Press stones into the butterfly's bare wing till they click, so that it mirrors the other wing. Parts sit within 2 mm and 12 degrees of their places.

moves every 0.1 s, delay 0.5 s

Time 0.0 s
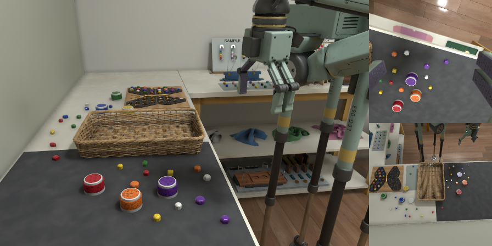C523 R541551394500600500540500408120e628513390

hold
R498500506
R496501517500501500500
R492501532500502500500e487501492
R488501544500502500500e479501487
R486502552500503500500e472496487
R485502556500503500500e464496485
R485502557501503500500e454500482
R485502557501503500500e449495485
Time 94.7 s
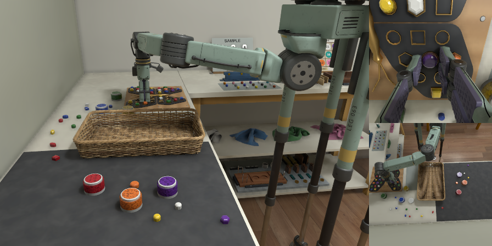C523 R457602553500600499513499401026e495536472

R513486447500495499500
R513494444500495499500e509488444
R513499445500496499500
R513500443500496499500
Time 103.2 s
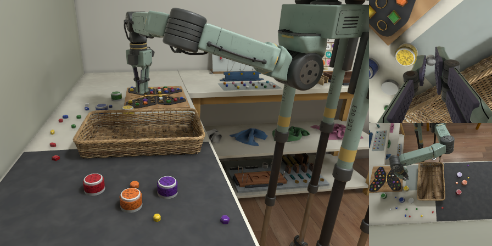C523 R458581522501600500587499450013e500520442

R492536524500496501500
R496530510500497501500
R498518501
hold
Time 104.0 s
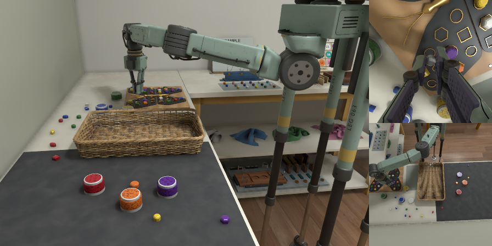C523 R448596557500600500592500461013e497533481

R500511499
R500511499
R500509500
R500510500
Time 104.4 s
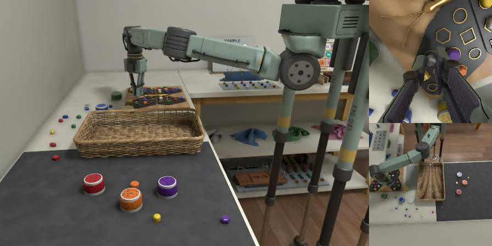C523 R448597557500600500592500461013e497534481

R500514500
R500513499
R500512499
R500508499
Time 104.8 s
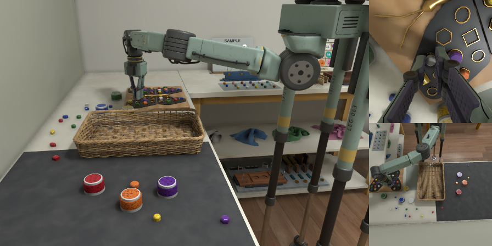C523 R448601557500600500592500461013e497535481

R500503499
R500502499
hold
hold
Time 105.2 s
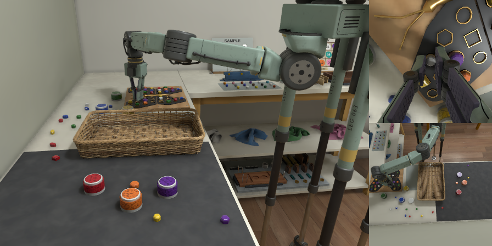C523 R448601557500600500592501461013e496536481

R500502499500500500510
R500502499500500500506
hold
hold
hold
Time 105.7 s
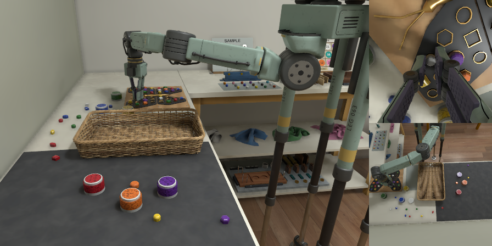C523 R448601557500600500592500461013e496536481

hold
R500490500
R501477499500500500509
R504463492
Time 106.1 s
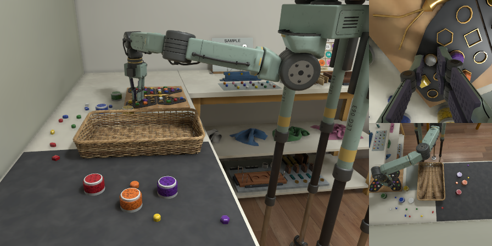C523 R448602557500600500592500461019e496536480

R507457481
R512462467500501500500e501471461
R517475457
R520487448
R521494446
R522499446
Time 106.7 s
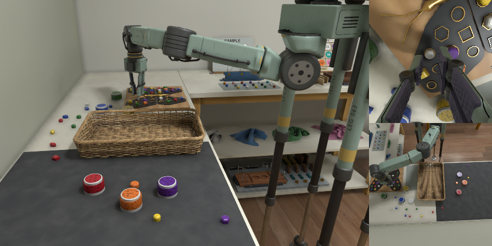C523 R449591555500600500592500461027e497529476

R522500446499501499500
R522501446e512505445
R522501446e515509444
R521501446500501498500
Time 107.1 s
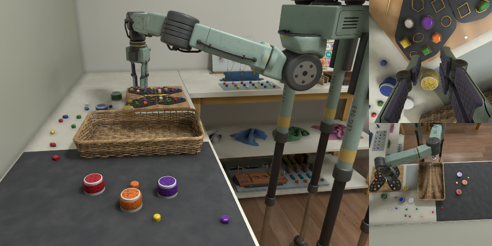C523 R456582536499600501592501460028e498520452

R521500445
R522500445
R521501447
R521501446500501499500
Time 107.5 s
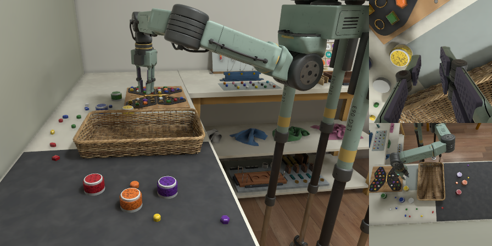C523 R465581515499600500591501460028e504520429

R522501445
R522500446
R522500445
R521500446499501500500
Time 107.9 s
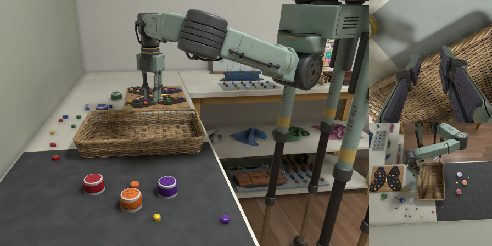C523 R474581492500600500591500459028e516520409

R521501445
R521500446
R521500447500501499500
R521500447e553503481
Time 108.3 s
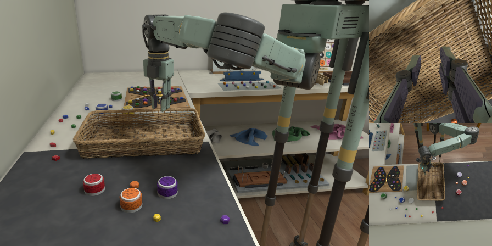C523 R482581470500600501591501458028e533521391

R521501446e555500485
R521500446
R522500446
R522500446499501500500
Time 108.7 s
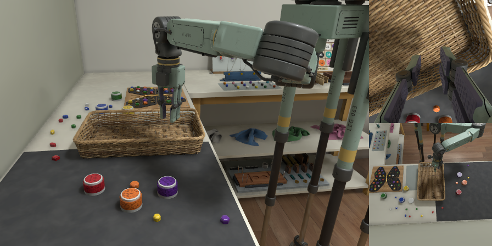C523 R490582450499600500590501457028e549523381

R521500446
R520500447499501499500
R521500447
R521500446
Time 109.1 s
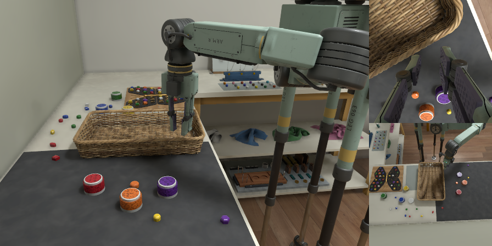C523 R499582429500600501590501456028e571525374

R521501446500501500500
R521504448
R521510448
R518522455
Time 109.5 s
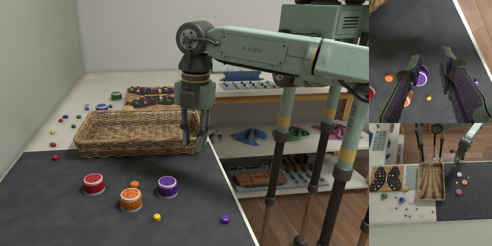C523 R508581406500600500589501455028e591530372

R513533465
R507535480499501500500
R503529492
R500516499
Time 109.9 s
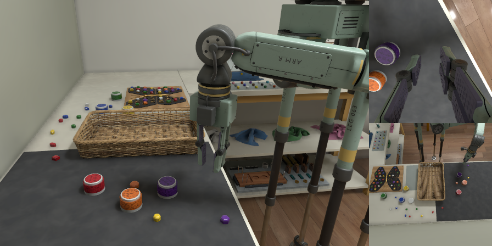C523 R516582384500600501589501454028e605535374

hold
hold
hold
hold
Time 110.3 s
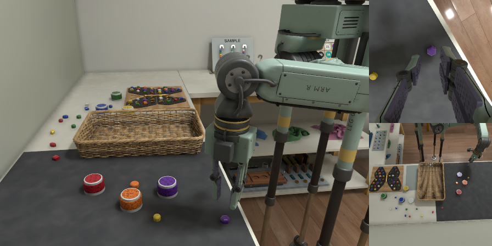C523 R522594369500600501589501454028e612542375

R499507500
R499514500500499500500
R499517500
R500514500
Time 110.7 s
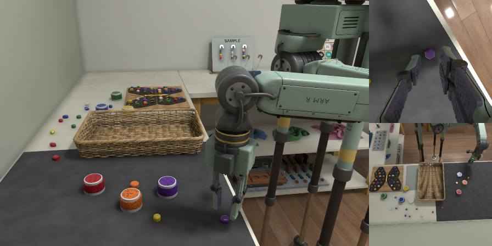C523 R522598369500600500588500453028e612544375

R500508500
R500504500
hold
hold
R500500500500500500472
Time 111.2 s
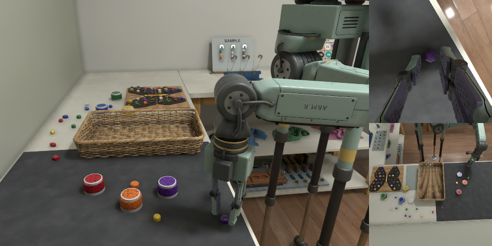C523 R522602369500600500589500454028e612546375

hold
hold
hold
hold
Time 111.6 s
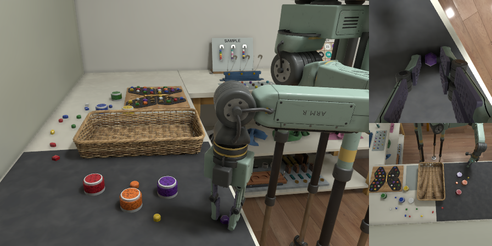C523 R522604369500600500589500454028e612547375

hold
hold
hold
hold
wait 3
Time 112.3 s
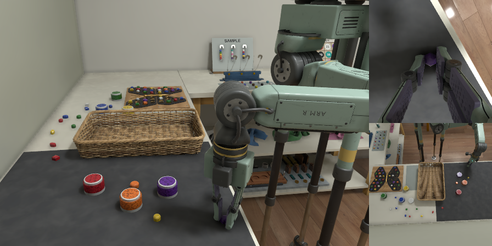C523 R522604369500600500589500454017e612547375

R500488500500501500500
R500475502500503500500
R498460509500505500500
R496454520500507500500
R493458535500508500500
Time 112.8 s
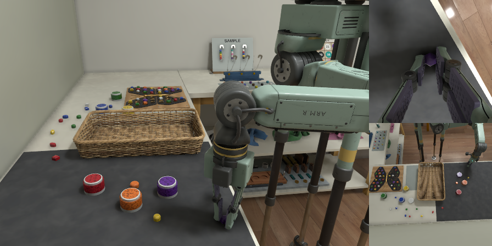C523 R522604369500600500589500454016e612547375

R492470547500508499500
R491483555500507499500
R490492558501507500500
R490498560501508500500
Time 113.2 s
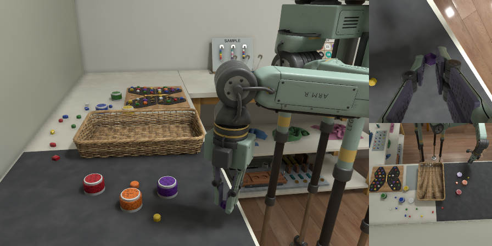C523 R522593371499600500587500450016e612543375

R490500559501508500500
R490501560501507500500
R490500561501507500500
R490500560501507500500
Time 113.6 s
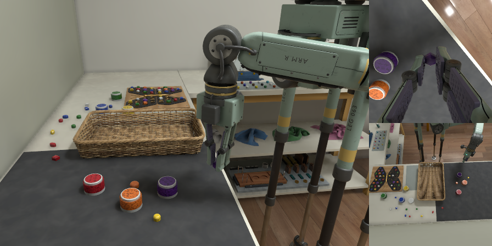C523 R518581394500600499580500440016e605533374

R490500559501508500500
R489501559501508500500
R489501560501507500500
R490501561501507500500
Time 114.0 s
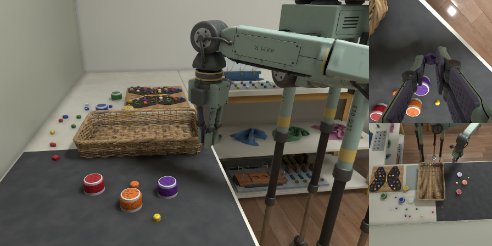C523 R514581418500600499573499432016e591530372

R490500561501508500500
R489500560501508500500
R489500560501507500500
R489500561501507501500
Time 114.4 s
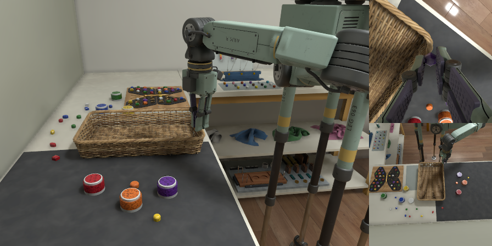C523 R510581442500600499565499424016e568524375

R489500560501507501500e440504541
R490500560501508500500e443509543
R490500561501508500500
R489500560501508501500
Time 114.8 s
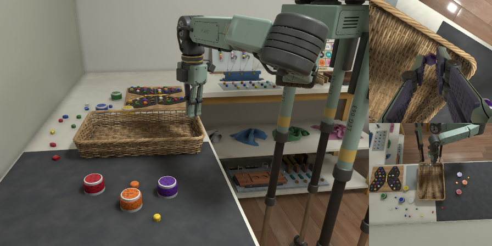C523 R506581467501600499557499418016e543519385

R489500559501507501500
R489500559501507500500
R490500559500507500500
R490500559500508501500
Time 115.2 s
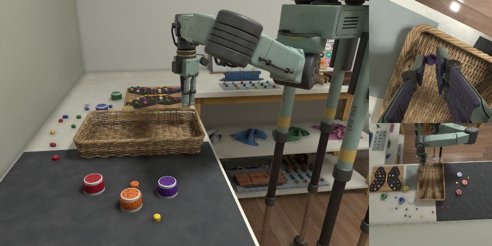C523 R502581489501600500548499413016e525520398

R489500559501508501500
R488500559501507501500
R489501559501507501500
R489503559501507501500
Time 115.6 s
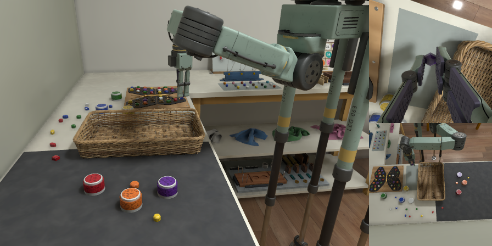C523 R497581516501600499538499408016e505518427

R489508557501508501500
R490520551501508501500
R491532542501507501500
R494536525501506500500
